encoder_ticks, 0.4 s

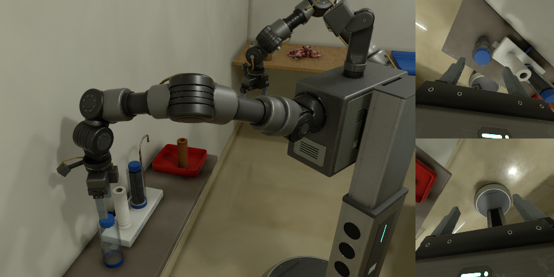R joints 137 -8 -129 102 -36 37 -158, 457 15 234, 0 0 -100, 0 -100 0, 110. L joints 7 116 -34 76 -71 32 130, 253 776 212, 0 0 -100, 85 -53 1, 78. Torso joints 695. Base. Camera -529 1039 854, 68 -54 -49, -62 -79 0
3603,1952,585,3208,1640,2467,254,110,2124,3373,1662,2912,1244,2413,3529,78,695,0,0,2048

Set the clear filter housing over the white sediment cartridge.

3603,1950,586,3208,1640,2466,255,110,2119,3376,1647,2908,1258,2419,3564,78,696,0,0,2048
